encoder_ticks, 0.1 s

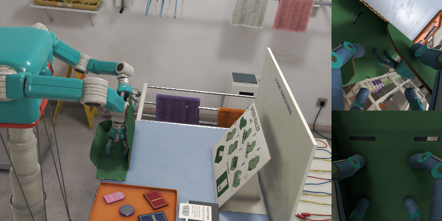R joints 91 23 -113 84 98 -50 -57, 439 -73 15, 0 0 -100, -66 75 0, 78, tips 0 -45 123, 46 0 123, 0 46 123, -46 0 123. L joints 35 36 -32 97 88 -68 -150, 455 96 125, 3 -78 -62, 98 -8 15, 80, tips 0 48 123, 45 0 123, 0 -46 123, -46 0 123. Torso joints 559. Base. Camera 481 -1591 1087, 9 87 -49, 99 -5 9
3079,2308,760,2999,3166,1477,1403,78,0,-45,123,46,0,123,0,46,123,-46,0,123,2444,2461,1683,3151,3044,1269,341,80,0,48,123,45,0,123,0,-46,123,-46,0,123,559,0,0,2048

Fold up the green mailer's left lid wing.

3062,2292,745,2984,3146,1493,1416,75,0,-45,123,28,0,122,0,43,124,-37,0,123,2437,2476,1669,3191,3017,1268,332,69,0,44,124,46,0,123,0,-46,123,-45,0,123,558,0,0,2048
